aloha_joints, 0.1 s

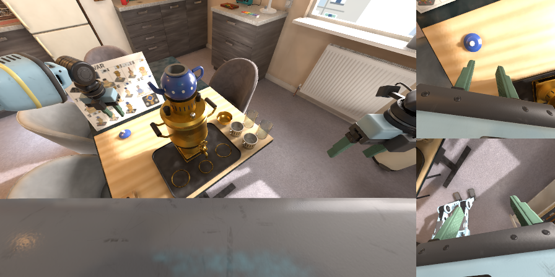R joints 127 85 -98 131 -82 97 -134, 331 -383 1053, 0 -1 -100, 0 -100 1, 88. L joints 113 51 -107 76 92 -71 31, 586 402 946, 13 1 -99, 10 -99 0, 40. Torso joints 467. Base. Head 0 54. Camera 146 0 1376, 58 0 -81, 0 -100 0
[1.969, 0.894, -1.862, 1.328, 1.603, -1.242, 0.536, 0.37, 2.211, 1.483, -1.709, 2.281, -1.436, 1.692, -2.336, 0.80, 0.467, 0.000, 0.000, 0.000, -0.001, 0.950]

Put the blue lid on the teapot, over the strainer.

[1.890, 0.882, -1.905, 1.239, 1.610, -1.118, 0.472, 0.37, 2.208, 1.482, -1.712, 2.279, -1.439, 1.689, -2.337, 0.80, 0.468, 0.000, 0.000, 0.000, -0.001, 0.950]
